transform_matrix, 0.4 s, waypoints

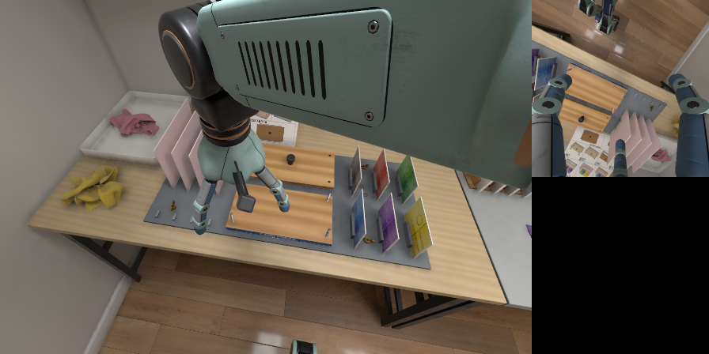R 264 330 379, 0 0 -100, 0 100 0, 142, tips 0 -82 147, 71 41 147, -71 41 147. Base. Camera 45 228 738, 60 14 -79, 23 -97 0
matrix: -1.000 0.000 0.004 0.264 0.000 1.000 0.001 0.330 -0.004 0.001 -1.000 0.379; gripper: 0.142; thumb: 0.000 -0.082 0.147; index: 0.071 0.041 0.147; middle: -0.071 0.041 0.147
base: 0.000 0.000 0.000

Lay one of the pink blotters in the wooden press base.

base: 0.029 0.065 0.021
